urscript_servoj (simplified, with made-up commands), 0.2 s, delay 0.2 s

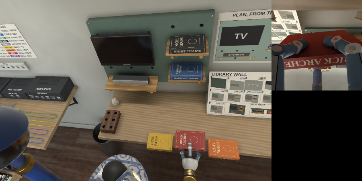R joints 125 88 40 115 -116 -45 -59, 357 -321 71, 100 2 0, -2 87 50, 35, tips 0 -30 147, 27 8 147, -15 10 143. Torso joints 486. Base. Camera -195 -310 1186, 63 27 -73, 20 -96 -18
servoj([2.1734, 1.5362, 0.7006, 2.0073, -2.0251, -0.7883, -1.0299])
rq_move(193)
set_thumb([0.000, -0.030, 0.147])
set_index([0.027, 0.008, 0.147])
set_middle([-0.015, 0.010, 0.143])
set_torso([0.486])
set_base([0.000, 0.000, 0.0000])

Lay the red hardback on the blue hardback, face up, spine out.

servoj([2.2081, 1.4072, 0.8756, 2.1643, -1.8928, -0.7071, -1.0231])
rq_move(220)
set_thumb([0.000, -0.025, 0.146])
set_index([0.017, 0.018, 0.147])
set_middle([-0.003, 0.002, 0.135])
set_torso([0.485])
